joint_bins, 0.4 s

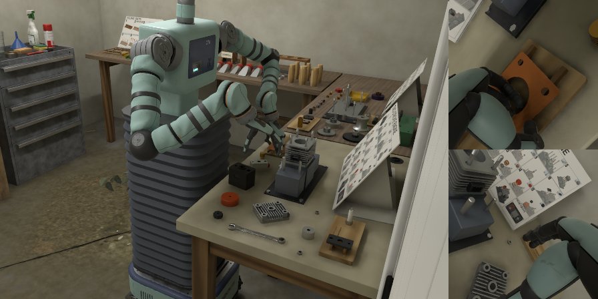R joints 19 40 -10 127 76 -106 49, 420 -219 192, 0 0 -100, 91 42 0, 81, tips 13 -10 103, 18 89 104, 3 89 105. L joints 33 66 -76 126 41 -74 101, 298 232 10, -24 1 -97, -97 6 24, 11, tips 14 -22 91, 15 -56 91, 6 -36 62. Torso joints 322. Base. Camera 817 -1274 694, -41 82 -41, 89 46 3

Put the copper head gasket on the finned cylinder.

128 128 128 128 128 128 128 255 128 128 128 128 128 128 128 128 128 129 127 127 127 129 128 126 19 128 124 128 128 132 128 128 128 128 128 128 128 128
